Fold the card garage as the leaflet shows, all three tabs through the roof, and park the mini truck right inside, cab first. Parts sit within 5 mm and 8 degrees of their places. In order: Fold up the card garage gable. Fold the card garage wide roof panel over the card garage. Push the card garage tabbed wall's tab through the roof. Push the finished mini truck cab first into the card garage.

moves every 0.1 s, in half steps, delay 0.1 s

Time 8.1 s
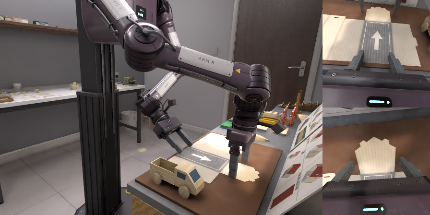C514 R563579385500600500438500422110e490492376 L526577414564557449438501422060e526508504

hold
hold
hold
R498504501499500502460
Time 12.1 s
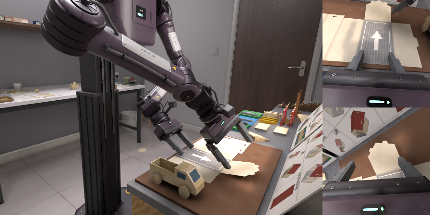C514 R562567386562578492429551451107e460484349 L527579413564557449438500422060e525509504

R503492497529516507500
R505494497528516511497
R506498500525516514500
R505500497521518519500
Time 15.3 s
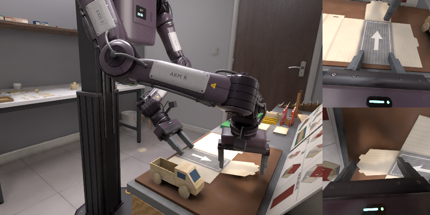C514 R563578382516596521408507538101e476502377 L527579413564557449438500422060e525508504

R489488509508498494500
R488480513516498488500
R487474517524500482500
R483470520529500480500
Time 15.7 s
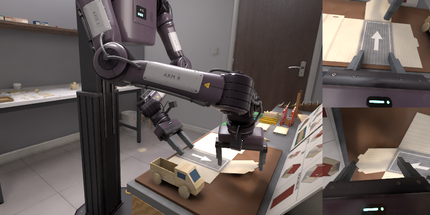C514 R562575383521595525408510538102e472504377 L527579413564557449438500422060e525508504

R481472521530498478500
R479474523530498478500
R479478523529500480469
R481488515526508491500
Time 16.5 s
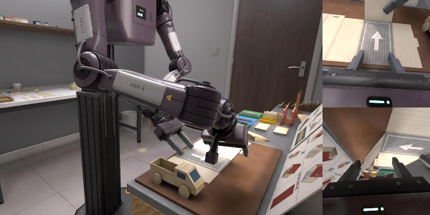C514 R555567388544571555416511552070e458509380 L527579413564557449438500422060e525508504

R484514504515512507460
R489512503511510505472
R491510502505506504500
hold
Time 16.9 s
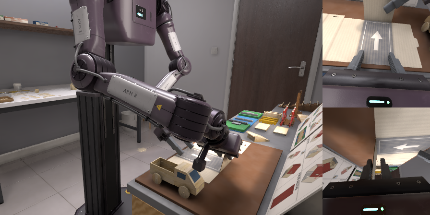C514 R552570388546567558421501561013e457510381 L527579413564557449438500422060e525508504

R498500501
R499498502500500500486
hold
hold
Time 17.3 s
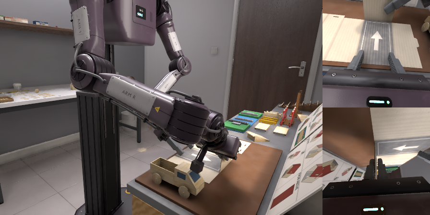C514 R552571388546567558422500562001e456510381 L527579413564557449438500422060e525508504

hold
hold
hold
L491494516493496502497
L486482527484492504500e487508521
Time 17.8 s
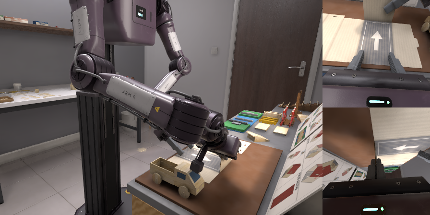C514 R552571388546567558422500562001e456510381 L527579414564557449438500422060e525508504

L486474533475488505494e479512535
L490472539471486506490e474512544
L498478541469484505500e475508547
L506488542469484505496e477504547
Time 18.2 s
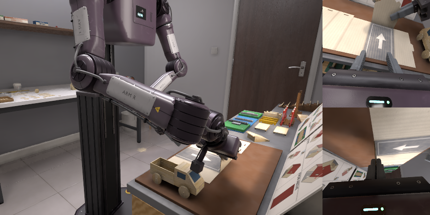C514 R552571388546567558422500562001e456510381 L524574421567550445446482418050e521511511

L513494541469486507500e481502551
L516494543467488507496e482500551
R498498501502500499500 L520494544467488507500e485496550
R498498501505500497500 L522494546468486509496e484494547
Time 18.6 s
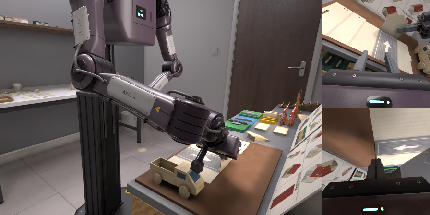C514 R552571388546567558422499562001e456510381 L528572430571539441456460420042e517511522

R498498499506500495500 L524496545468486509500e482494545
R498496499506500493500 L525498543469488507496e482494540
R496496499507500492500 L525498541469488507500e479494535
R496496499509500492500 L526498539469488507497e476496530
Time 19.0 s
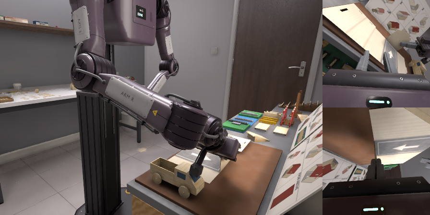C514 R552570387548562561422499562001e457509381 L533572439574530440467439428034e513510531

R496498499508500494500 L526498537469488507500e474498524
R496498499506500495500 L525500535469488507497e471500519
R496498499503500497500 L524500530467488507500e467502511
L524500530467488505497e465504506
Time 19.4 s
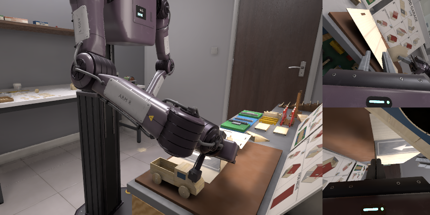C514 R551570387551557565422499562001e457509380 L539572447578520441477421443028e507509537

R498498501501500498500 L524502530469488505500e464504502
L524502530469488507500e463504497
L525502528469488507500e462504493
L523504528467488507495e462508487
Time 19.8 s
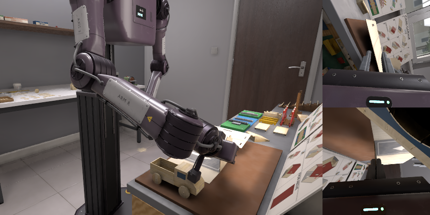C514 R551570387551556565422500562001e457509380 L545572453583509445485408463025e499510538

L525504526467486505500e462510480
L526504525469488505500e463508476
L521504521474490505500e467504478
L516504517480492504500e470504481
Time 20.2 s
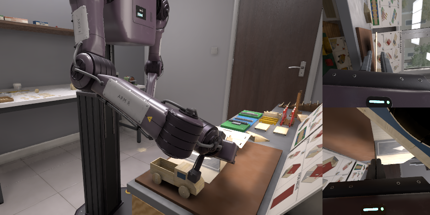C514 R551570387551556565422500562001e457509380 L550573459587500451492402485020e491511534

L508502509489496503500
hold
hold
L525494487501498498500e499504489
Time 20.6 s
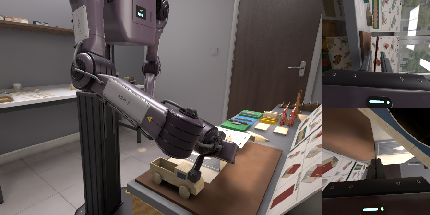C514 R551570387551556565422500562001e457509380 L552574460589498454494401491020e487512532

L549492475501496498494
R500500500 L547496477
L529500486
L512500493
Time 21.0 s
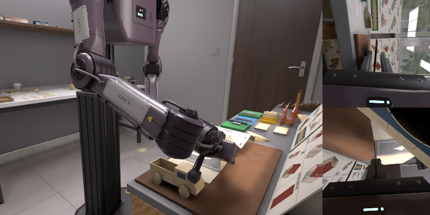C514 R551570387551556565422500562001e457509380 L560573456589497455493401491020e489513529

hold
hold
L499498502500500500486
hold
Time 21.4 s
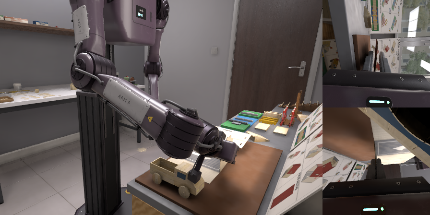C514 R551570387551556565422500562001e457509380 L561573455589498455493401491008e489513528

hold
hold
L500500500501500498500
R499500504497500503500 L500496500506500493500
R501500504494500505500 L498492499514500488500
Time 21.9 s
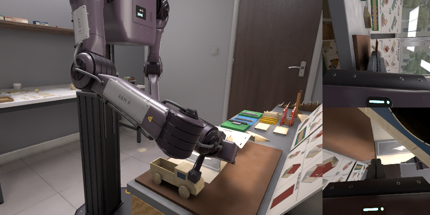C514 R551570387551556565422500562001e457509380 L561573455589497455492401491001e489513528

R502502507492500506500 L498490499522498482500
R502502507489500507500 L496488499525498478500
R502502507489500507500 L495482496528500477500
R501502504492500506500 L493478494528500477500e499500504
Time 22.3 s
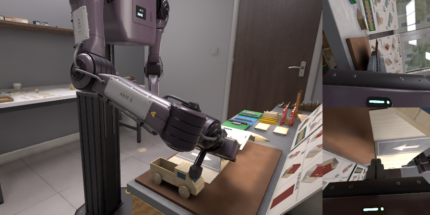C514 R552570387548563561422500562001e456510381 L561571455589493455481405476001e490513527

R501500504494500505500 L492472491528500477500e498498508
L488468490528500477500e498496512
L487464488528500477500e500496515
L486462485526500476500e504496516
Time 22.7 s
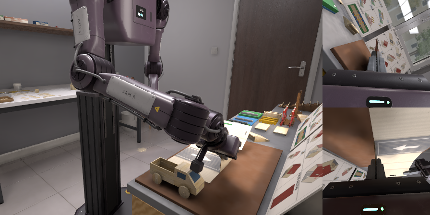C514 R552571388546567558422500562001e456510381 L560566453588489453467415458001e490513529

L484462483526500476500e504496516
R499500502 L485462481528500477500e500496515
L483464480528500477500
L481466480528500477500
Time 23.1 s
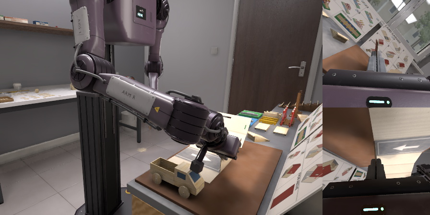C514 R552571388546567558422500562001e456510381 L557557449585484450453435440001e490512533

L480468477528500477500
L478468475528500477500
L475470472528502477500
L475472472528502477500e499500502
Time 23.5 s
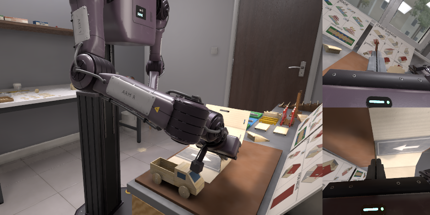C514 R552571388546567558422500562001e456510381 L552550444582481446444459428001e493511535

L475476472528500477500
L474478469528500477500
L472480469528502477500
L472484467528502477500
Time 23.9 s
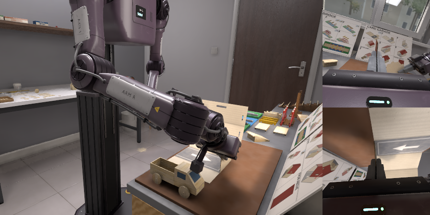C514 R552571388546567558422500562001e456510381 L547545437579479442439485422001e493511535

L471486466528500477500
L469488465528500477500
L469490464528500477500
L467494463528500477500
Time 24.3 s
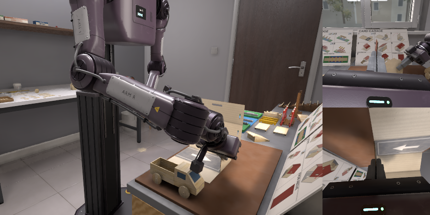C514 R552571388546567558422500562001e456510381 L541542429575479437438513422001e495512533

L467498463528502477500
L467502463528502477500
L468504461528500477500
L469506464525500478500
